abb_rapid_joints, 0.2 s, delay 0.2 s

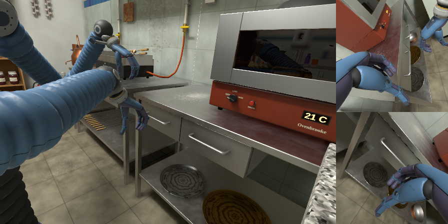R joints 79 1 -92 103 -139 67 -128, 510 349 662, 0 0 -100, 57 82 0, 60, tips 15 4 143, 23 79 142, 6 79 142, -10 80 138. L joints -9 42 51 143 65 -98 9, 390 546 841, 6 -1 -100, -100 4 -6, 62, tips 15 -3 143, 23 -80 142, 6 -80 142, -10 -81 137. Torso joints 225. Camera 775 -248 977, -17 92 -34, 97 21 7
T_ROB_R: MoveAbsJ [78.9,1.2,-92.5,103.3,-139.0,67.1,-127.9], vmax, fine, tool0;
T_ROB_R: g_MoveTo 60.3;
T_ROB_R: Set_thumb [14.6,3.7,143.3];
T_ROB_R: Set_index [22.8,78.8,142.1];
T_ROB_R: Set_middle [6.3,79.2,142.1];
T_ROB_R: Set_ring [-10.3,79.5,137.6];
T_ROB_L: MoveAbsJ [-8.6,41.9,51.3,142.6,65.0,-98.4,9.2], vmax, fine, tool0;
T_ROB_L: g_MoveTo 62.4;
T_ROB_L: Set_thumb [14.9,-2.9,143.2];
T_ROB_L: Set_index [23.3,-80.3,142.2];
T_ROB_L: Set_middle [6.0,-80.1,142.0];
T_ROB_L: Set_ring [-10.2,-81.0,137.1];
Set_torso [224.7];

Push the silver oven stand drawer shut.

Stop;
